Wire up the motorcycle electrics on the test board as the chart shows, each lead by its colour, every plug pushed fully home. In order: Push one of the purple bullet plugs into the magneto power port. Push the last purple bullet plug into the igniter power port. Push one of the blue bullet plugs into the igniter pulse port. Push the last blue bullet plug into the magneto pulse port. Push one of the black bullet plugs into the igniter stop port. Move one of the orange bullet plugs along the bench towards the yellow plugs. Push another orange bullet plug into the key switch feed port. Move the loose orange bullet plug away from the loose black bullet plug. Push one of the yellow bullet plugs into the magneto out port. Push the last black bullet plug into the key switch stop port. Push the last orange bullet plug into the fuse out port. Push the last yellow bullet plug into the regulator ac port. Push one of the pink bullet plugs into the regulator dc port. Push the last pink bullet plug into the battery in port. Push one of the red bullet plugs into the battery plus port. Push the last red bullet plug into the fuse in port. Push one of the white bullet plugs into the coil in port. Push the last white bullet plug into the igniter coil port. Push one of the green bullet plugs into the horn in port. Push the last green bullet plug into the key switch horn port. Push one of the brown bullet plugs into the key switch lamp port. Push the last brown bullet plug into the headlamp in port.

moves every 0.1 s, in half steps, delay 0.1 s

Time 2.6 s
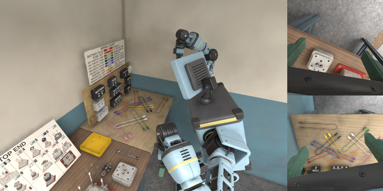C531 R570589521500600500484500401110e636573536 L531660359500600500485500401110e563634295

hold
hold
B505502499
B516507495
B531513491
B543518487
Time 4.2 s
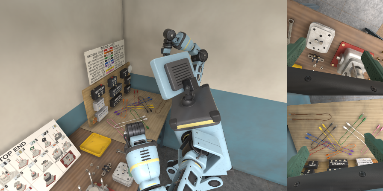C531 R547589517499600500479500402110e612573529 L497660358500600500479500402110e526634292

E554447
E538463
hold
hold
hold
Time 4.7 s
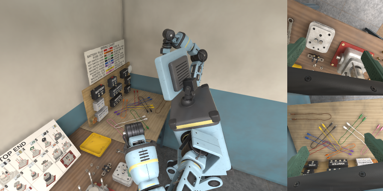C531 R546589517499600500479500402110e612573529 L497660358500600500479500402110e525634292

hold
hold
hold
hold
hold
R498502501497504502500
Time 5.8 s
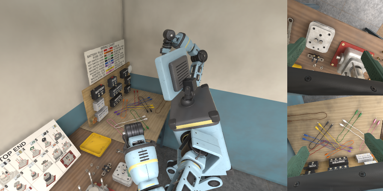C531 R545590518494600493470492405110e614575531 L497660358500600500479500402110e525634292

R490504507480524514500
R488504508476526514500
R486502507473530517500
R484502509470532516500
R482500510464534515500
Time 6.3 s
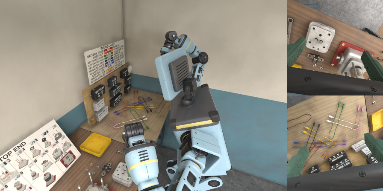C531 R542591520476594476451467420110e619580536 L497660358500600500479500402110e525634292

R480496509459536514500
R476492511455536512500
R475490513451538510500
R475488513445538509500
R473484514439538506500
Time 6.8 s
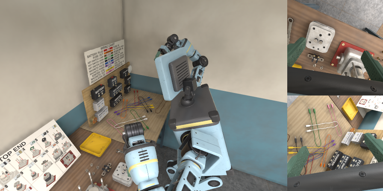C531 R535589524453574452435434462110e625591544 L497660358500600500479500402110e525634292

R471480518435536504500
R469476519430534500500
R468474520424532496500
R465474524419528492500e498564536
R465472527414522489500e490570538
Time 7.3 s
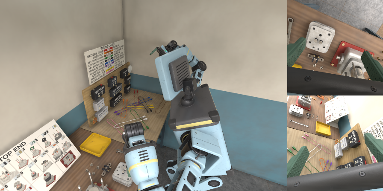C531 R527583529433534434434432532110e628605553 L497660358500600500479500402110e525634292

R463472531410518486500e485566535
R461474532407514481500e483564531
R457478530406506477500e474562530
R453480530405500475500e466560528
R447484529403496472500e459560526
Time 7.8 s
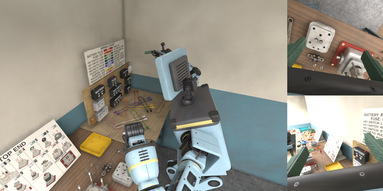C531 R516576537426486434435494575110e623622562 L497660358500600500479500402110e525634292

R444488524401490469500e453556523
R439496518402484468500e450550520
R433502512406480465500e444542517
R426508502406476463500e439538513
R424514492408472462500e432534511
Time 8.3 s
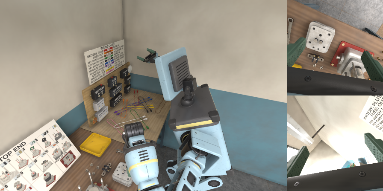C531 R500575542424455453438570534110e610637568 L497660358500600500479500402110e525634292

R420522480411470459500e431528509
R418526466414470457500
R418532452415470454500
R420540444418472452500
R422552437423476449500e429502493
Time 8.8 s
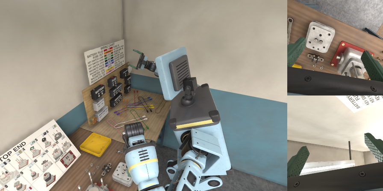C531 R477582533416455470473583450110e591643569 L497660358500600500479500402110e525633292

R427562436429482447500e432494489
R436568439438490448500e435496487
R449574443446496450500e441496485
R458584449453502450500e448496485
R468584454462506451500e453494484
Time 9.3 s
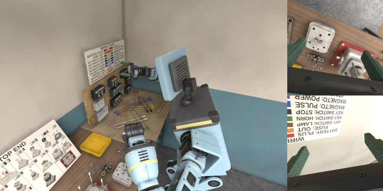C531 R459601517404482480511540409110e572644566 L497660358500600500479500402110e525634292

R478588457469508451500
R487588460473510453500
R497586463477510455500
R504586471481512455500
R511582478485514457500
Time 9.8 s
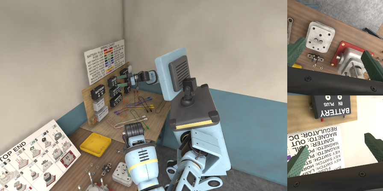C531 R455624506403521489513507401110e560644562 L497660358500600500479500402110e525634292

R518576488489516459500e476492487
R522570500492518460500
R525564512494518463500
R531560520497518463500
R534552528498518465500
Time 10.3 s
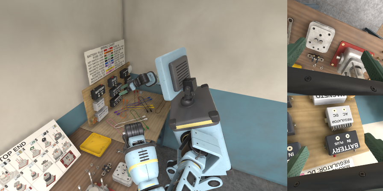C531 R461644505416554500497495400110e555643559 L497660358500600500479500402110e525634292

R533544531497518468500
R534542532498516470500
R534536532501514473500
R532528529500514476500
R530524526500512478500
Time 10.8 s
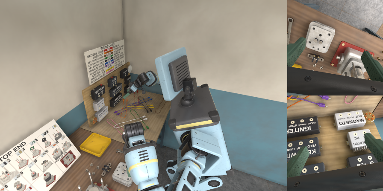C531 R471655513435576510480496402110e555642560 L497660358500600500479500402110e525634292

R526520523501510480500
R522516519501508484500
R519510514499506488500
R514506510499504491500
R507504507501502494500
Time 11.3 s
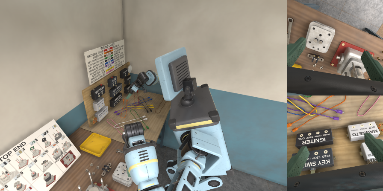C531 R477660518448584514472499404110e557642560 L497660358500600500479500402110e525634292

hold
hold
hold
E500512
E500538
E500567
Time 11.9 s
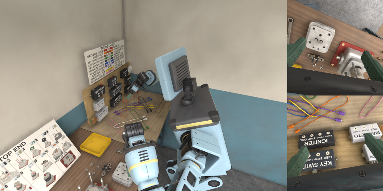C531 R478660518450585515472500404110e557641560 L497660358500600500479500402110e525634292

E500585
E500581
E500556
hold
hold
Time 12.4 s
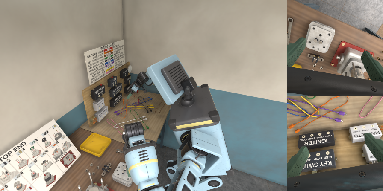C531 R478660518450585515472500404110e557641560 L497660358500600500479500402110e525634292

hold
hold
hold
hold
R491514501499490498489
R481532504499476498469
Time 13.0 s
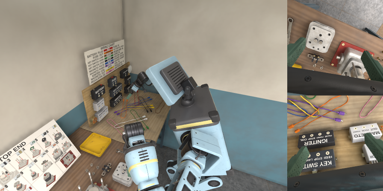C531 R477660518450585514473500404110e557641560 L497660358500600500479500402110e525634292

R470550506499464498500
R463558506499456498465
R461564507501452497500
R461566507501450497477
R461566507501450497500
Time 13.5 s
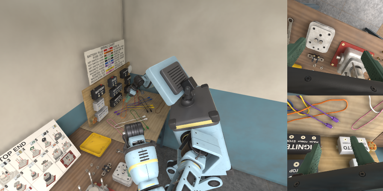C531 R468675520451587495510500401051e559648561 L497660358500600500479500402110e525634292

R461564507501452497488
R463564506501452497500
R466562507501454497496
R467558508502456499500
R468552507504458499500
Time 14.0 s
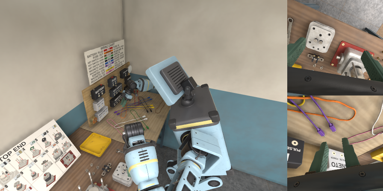C531 R459693522461588475552499415028e555656558 L497660358500600500479500402110e525634292

R475542505504468499500
R483530504502478499500e477504484
R492514503500488500500
hold
hold
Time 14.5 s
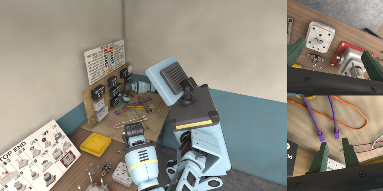C531 R454702524468589468570500429028e548659553 L497660358500600500479500402110e525634292

R500500500
R499504498500502500497
R494516492496504505500
R490528482491508508500
R485540479488512511500
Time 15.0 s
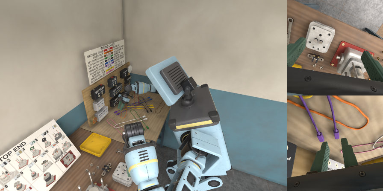C531 R453704522465588467569500427025e548660553 L497660358500600500479500402110e525634292

R484544477487512514500
R489542484492508510500
R493532493496504505497
R497516495498502501500
R499506498
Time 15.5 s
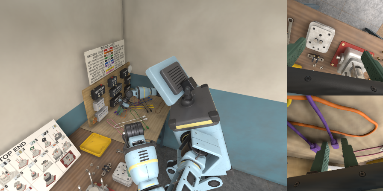C531 R450714518456582464563500422022e550667552 L497660358500600500479500402110e525634292

hold
R500502500500500500478
hold
hold
hold
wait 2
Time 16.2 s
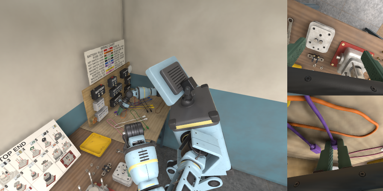C531 R450714518455582464563500422011e551667552 L497660358500600500479500402110e525634292

R502482499
R501460497
R495440496500510500500
R492438491500520500500e496470505
R485452486499530503500e495474503
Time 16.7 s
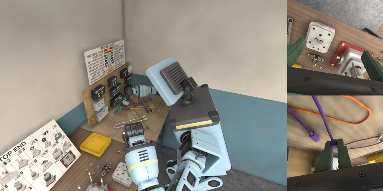C531 R449705517454582466559500419011e550664553 L497660358500600500479500402110e525634292

R480472482498538504500
R481488479497542502500
R478490479498546504500
R478496479499548503500
R478498479499550503500
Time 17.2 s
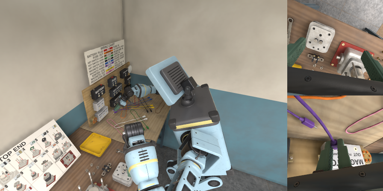C531 R444699512442580485524500403011e547661552 L497660358500600500479500402110e525634292

R477504477499552506500
R477512477499552506500
R480522478501550504500
R482524481501546502500
R487522485501536502500e468508461
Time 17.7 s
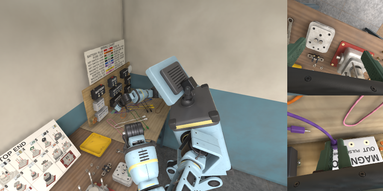C531 R438702506438578514478500402011e537665542 L497660358500600500479500402110e525634292

R490516490499524503500
R495510496499512503500
R499504498500504500500
hold
hold
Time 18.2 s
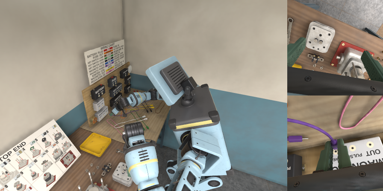C531 R436705504440577524463500407011e532666536 L497660358500600500479500402110e525634292

R498496508502500503500
R496494512502500506500
R492498513501500504500
R487502509
R483506507
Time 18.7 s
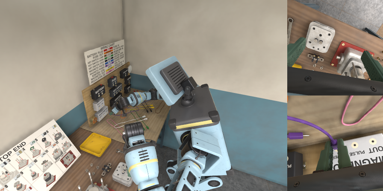C531 R435704507438575525463500407011e533666537 L497660358500600500479500402110e525634292

R483506507
R485502506
R487498506
R492498503
hold
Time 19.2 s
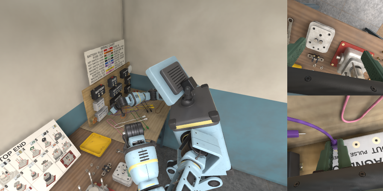C531 R431705508439575525463500407011e531666535 L497660358500600500479500402110e525634292

hold
R488498504
R480498506501500504500
R477498509
R477498509
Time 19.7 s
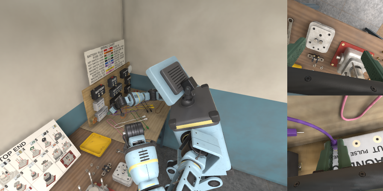C531 R430705509439575525463500407011e531666534 L497660358500600500479500402110e525634292

R481498508
hold
hold
R491498504
R496498501
R502498499501500502500
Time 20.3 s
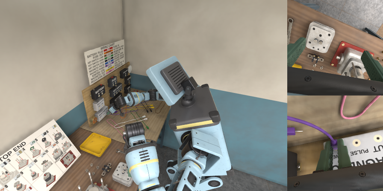C531 R429705509439575525463500407011e530666533 L497660358500600500479500402110e525634292

R505498497500500500500
R505498497
R505498497500500500515
hold
hold
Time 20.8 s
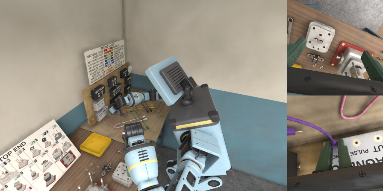C531 R429705509439575525463500407019e530666533 L496660358500600500479500402110e525634292

hold
R503500501499500498500
R508488497497498492500
R511476495496498488500
R513472494494500485500
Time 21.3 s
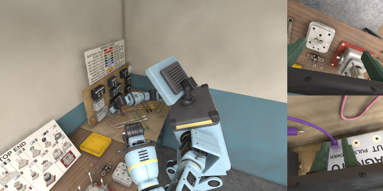C531 R431704509440577524463500407026e530666534 L497660358500600500479500402110e525634292

R514476495492500481500e491474497
R512482496491500480500e487472492
R511488495492500478503
R509490496493500483500
R508492497496500488500
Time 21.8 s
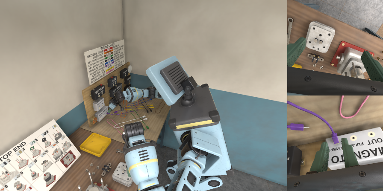C531 R434698507454587518463500407028e527659532 L497660358500600500479500402110e525634292

R504494499498500494500
hold
hold
hold
hold
R506500513500488500500
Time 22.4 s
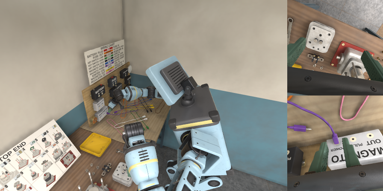C531 R435697507459590516463500407029e526658531 L497660358500600500479500402110e525634292

R515500526500472500500
R523500540500456500500
R528498548501444502500
R532500551499440503500
R535508551498440501500
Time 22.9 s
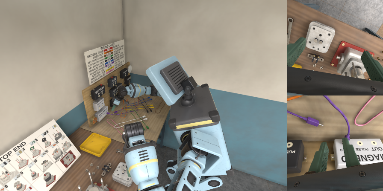C531 R440697516456590501499500400029e535659541 L497660358500600500479500402110e525634292

R532514551500440500500
R530520547501444502500
R522520536499458503500
R514518524500472500500e515500511
R506510513500484500500
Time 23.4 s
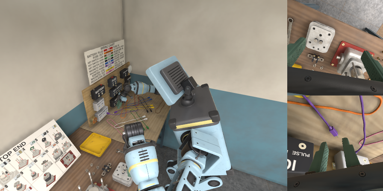C531 R448701528459589479545500410029e546662551 L497660358500600500479500402110e525634292

hold
hold
hold
R491516494497500507500
R482532488494500512497
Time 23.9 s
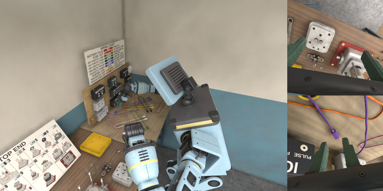C531 R448702529460589477549500413029e547661552 L497660358500600500479500402110e525634292

R478544486490500514500
R476544487491502516500
R484540491
R492528496498500504500
R497516499
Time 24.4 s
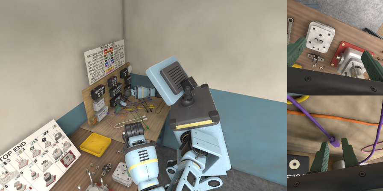C531 R444713526450582473548500412026e548668550 L497660358500600500479500402110e525634292

hold
hold
R500504500500500500474
hold
hold
hold
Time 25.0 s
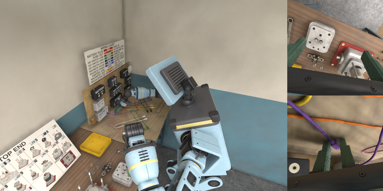C531 R443714526449582472548500412012e548669550 L497660358500600500479500402110e525634292

hold
hold
R516500506
R530494516
R529470517
R516444509500502500500
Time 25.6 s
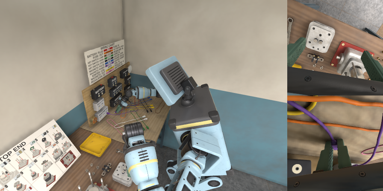C531 R447714528450582472548500412011e551669552 L496660357500600500479500402110e525634292

R508434512500514500500
R506440520500528500500e514468520
R507460532498544501500
R508482540498556501500
R511498544499560503500
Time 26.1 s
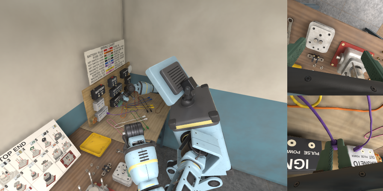C531 R449699533445581483530500404011e555663557 L497660358500600500479500402110e525634292

R512506543499560503500
R511516541499558503500
R509524538501554502500
R508526529501542502500
R505520518500530500500
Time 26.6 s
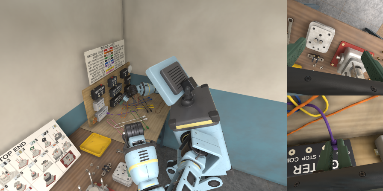C531 R453702544442580515476500403011e558664558 L497660358500600500479500402110e525634292

R504510509500516500500
hold
hold
hold
hold
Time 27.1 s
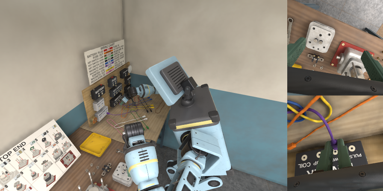C531 R454704546444580523463500407011e558666557 L497660358500600500479500402110e525634292

R498500508501500504500
R494498516503500508500
R490500517502500506500
R486504512
R484506509
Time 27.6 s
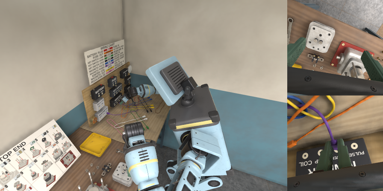C531 R452704549441577524463500407011e559666558 L497660358500600500479500402110e525634292

R483506507
R485502506
R486500505
hold
hold
